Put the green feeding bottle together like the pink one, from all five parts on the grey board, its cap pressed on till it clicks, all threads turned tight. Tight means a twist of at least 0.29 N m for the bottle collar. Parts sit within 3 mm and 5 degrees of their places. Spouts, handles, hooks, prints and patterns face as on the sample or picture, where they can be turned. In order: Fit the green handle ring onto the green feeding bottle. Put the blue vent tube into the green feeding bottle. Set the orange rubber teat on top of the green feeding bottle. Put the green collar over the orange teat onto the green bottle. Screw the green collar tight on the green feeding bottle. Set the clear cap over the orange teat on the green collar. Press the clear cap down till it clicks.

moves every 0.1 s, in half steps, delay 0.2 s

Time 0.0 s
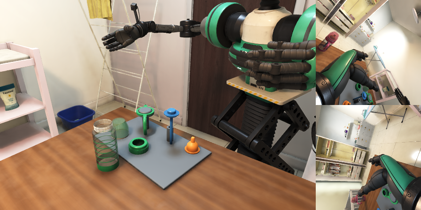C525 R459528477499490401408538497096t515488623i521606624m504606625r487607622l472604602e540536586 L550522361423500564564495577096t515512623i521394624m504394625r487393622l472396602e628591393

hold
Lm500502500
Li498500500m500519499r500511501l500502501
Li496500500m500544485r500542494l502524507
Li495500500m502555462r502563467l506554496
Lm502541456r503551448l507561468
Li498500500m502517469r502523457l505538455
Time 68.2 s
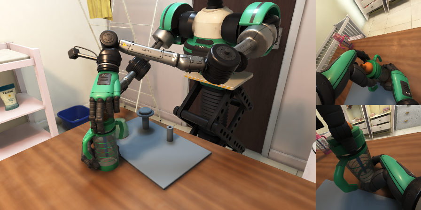C525 R458609390555561443428500431059t515510624i524584626m506584625r489542556l478542551e474573515 L460574386499600500492500600063t515493624i524415626m506415626r490460566l479461560e542541419

L502500501500582500500t501483499i499505499m500504498r500500497l500500497
L503500502500608500500t500475498i499508500m500507498l501500497
L506498502500618500500t500478498i499509499m500509498r500500497
L503498502502620501500t500478497i499512499m500512498r500500497l501499497
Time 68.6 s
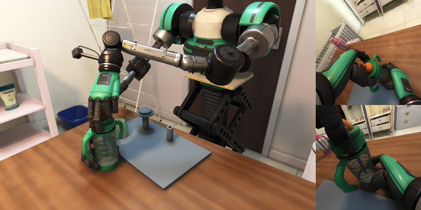C525 R458609390554561443428500431059t515510624i524584626m506584625r489542556l478542551e474572515 L460574386500600499527501596062t516492624i524415625m506415625r490460564l479461558e553545411

L502498501500622503500t500480498e559504467
L502498501500620503500r500500497l500500498
L501496498500618503500r500500497l500500498
L500496497500612503500
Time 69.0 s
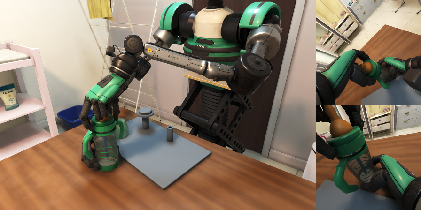C525 R458609390554561443428500431059t515510624i524584626m506584625r489542556l478542551e474572515 L460574386500600500589500546061t515490625i524415625m506415625r490460561l479460555e564546404

L498496499500608503500
L498498499500598503500t500484499i499509500m500509499r500499499l500500499
L497496500500574503500t500495500i500503500m500503500r500499500l500499500
L500496500499546502500t500501500i500499500m500499500r500500501l500500501
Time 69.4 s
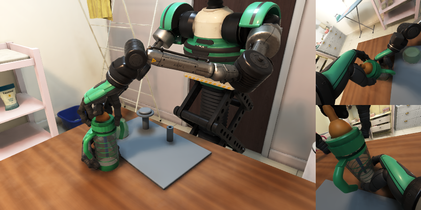C525 R458609390554562443428500431059t515510624i524584626m506584625r489542556l478542551e474572515 L461574386501600500596499472061t515491625i524415625m506415625r491460558l479460553e557542407

L500496500500512500500t500501500i500498500m500498500
L503498500500480500500t500501500i500498500m500498500
L503500500500440500500t500502500i500498500m500498500
L503500502501408498500t500505500i500496500m500496500r500500501l500500501
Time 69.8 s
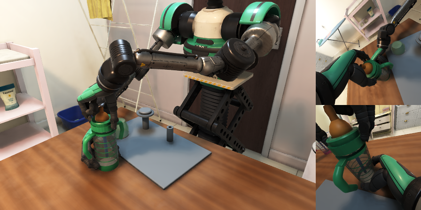C525 R458609390554561443428500431059t515510624i524584626m506584625r489542556l478542551e474572515 L460574386500600501586500449065t515493625i524413625m506413626r491460559l479460554e553539409

L502500504501390498500t500504500m500496500r500500503l500500502
L499500504500386500500m500498500r500500504e540514481
L498500503502384501500r499500504l500500502
L498500503503382500500m500501500r499500503l500500502
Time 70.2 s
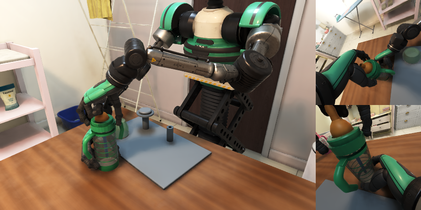C525 R458609390555562443428500431059t515510624i524584626m506584625r489542556l478542551e474572515 L461574386501600500600499509073t515497625i524409625m506409626r491460561l478460555e565546404

L497498500503380500500
L497498500501380498500r500500502l500500502
L498500499500380497500e416478551
L498500499500382497500i500502500m500501500l501500502
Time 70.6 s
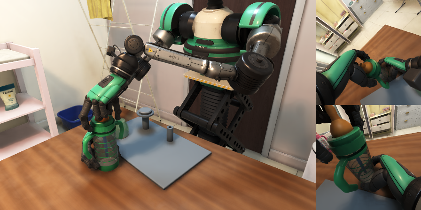C525 R458609390555562443428500431059t515510624i524584626m506584625r489542556l478542551e473573515 L460574386499600501562500578073t515497625i524409625m506409626r490460565l478460557e558546407

L498500499500406497500t500494500i500508500m500507500
L500502503500440497500t500489500i500512500m500512500
L502500501500470497500t500489500i500512500m500512500
Lt501500500i499501500m500502500
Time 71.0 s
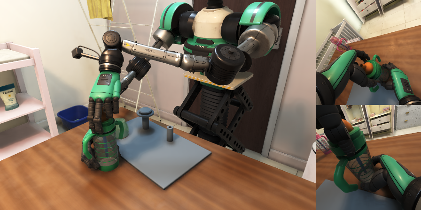C525 R458609390555561443428500431059t515510624i524584626m506584625r489542556l478542551e474572515 L460574386499600500496500600066t515494625i524414625m506413626r490460566l479461559e543541418

Lt501492500i499503500m500503499r500500499l500500499
Rt504537491i499481497m499481496r500501500 Lt501482499i499507500m500506498r500500497l500500497
Lt501478498i499510499m500509497
L500500500500504500500m500509498r500500497l501500497
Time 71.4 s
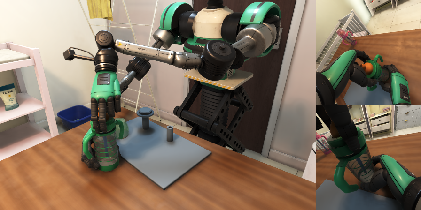C525 R458609390555562443428500431059t515510624i524584626m506584625r489542556l478542551e474572515 L460574386499600499488501599062t515493625i524416625m506416626r490460566l479460559e542540420

L502498501500516500500t501479498i499512499m500511498r500500497
L502498501500538500500l501499498
L502498501500574500500r500500497l500500498e563520445
L502498501502604501500
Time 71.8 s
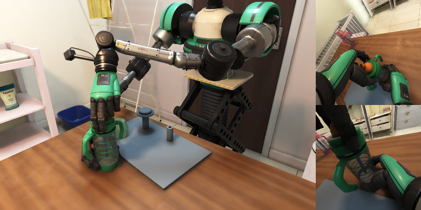C525 R458609390554562443428500431059t516510624i524584625m506584625r490543556l478542551e474572515 L460574386500600500500500600061t515492625i524416625m506416625r490460561l479460555e545542417

L504498501500618503500r500499497l500500498
L503498502500620503500
L503498502499620502500e562504467
L502498501500620503500r500499498l500499499
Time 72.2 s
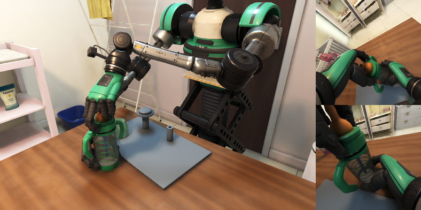C525 R458609390554562443428500431059t516509624i525583625m506583625r490543556l478542551e473573516 L460574386500600500568500573061t515492625i524416625m506416625r490460558l479460553e560546406

L501498498500616503500
L501498498500614503500
L500496497502612501500r499499499l500499499
L498496499502606501500t500484499i499509500m500508499
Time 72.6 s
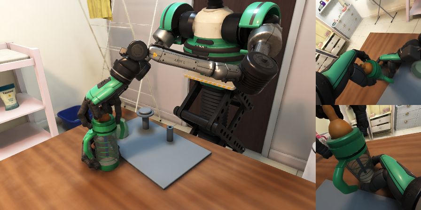C525 R458609390554562443428500431059t515509624i525583625m506583625r490543556l478542551e474573516 L460575386500600500599500512061t515492625i524416625m506416625r490459557l478459552e564545404

L497498500500580503500t500495500i500503500m500503500r500499500
L499498502499548502500t500501500i500499500m500499500r501501500l500501501
L502496501500512500500t500501500i500499500m500499500
L503496500500480500500t500502500i500498500m500498500
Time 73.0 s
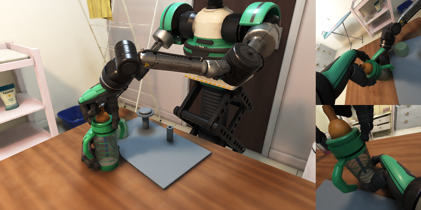C525 R458609390554562443428500431059t516509624i525583625m506583625r490543556l478542551e474573515 L460575386500600501587500451062t515493625i524416625m506416626r490458556l478458551e552538410

L503500500500440500500t500502500i500498500m500498500
L502502501500408500500t500504500i500495500m500495500r500500502l501500501
L502500504501390498500t500503500r499500504e560544479
L499498504501386498500i499498500r499499505l501502505
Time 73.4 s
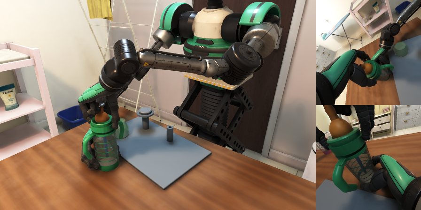C525 R458609390554562443428500431059t516509624i524583625m506583625r490543556l478542551e474573515 L460574386500600500596500471068t515495625i524413625m506412626r491459556l478459552e560544405

L498498503502384501500r500501505
L499498502500382500500r500501504l500501503
L499500502501380498500r500501503l500500503
L497500500501380498500l500500502
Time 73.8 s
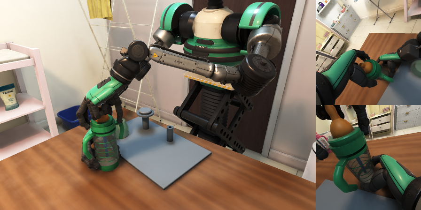C525 R458609390554562443428500431059t516509624i524583625m506583625r490543556l478542551e474573515 L460574386499600501588500547073t515497625i524409625m506409626r490459562l479461557e563548405

Rt502538492m500482497 L497500500500380497500r500500502e417470547
L497500500500382497500t500499500i500501500m500501500l500500501
L498498499500406497500t500494500i500507500m500507500
L502502501500440497500t500489500i500512500m500512500
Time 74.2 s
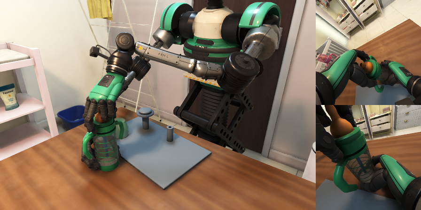C525 R458609390554562443428500431059t516509624i524583625m506583625r490543556l478542551e474572515 L460574386499600500526500597073t515498625i524410625m506409626r490460565l479461559e549544413

L503500500500480497500t500489500i500512500m500512500
L502498501500512497500t501500500i500500499m500501500
L502500501500554500500t501491500i499502500m500502499r500500499l501500499e545514459
L502500501500592500500t501482499i499506500m500506498r500500497l501500497
